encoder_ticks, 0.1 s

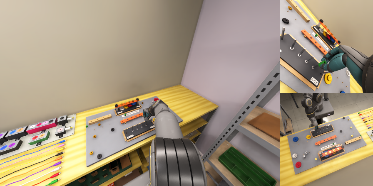R joints 59 -13 29 129 43 36 -60, 408 -112 110, 0 -1 -100, 100 2 0, 7, tips 12 30 105, 20 48 106, 6 49 105. Torso joints 508. Base. Camera 20 121 625, 76 -35 -55, -42 -91 0
2717,1906,2376,3520,2536,2452,1364,7,12,30,105,20,48,106,6,49,105,508,0,0,2048

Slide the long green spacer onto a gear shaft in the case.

2714,1920,2377,3527,2543,2433,1353,0,13,37,102,19,44,105,6,46,104,507,0,0,2048
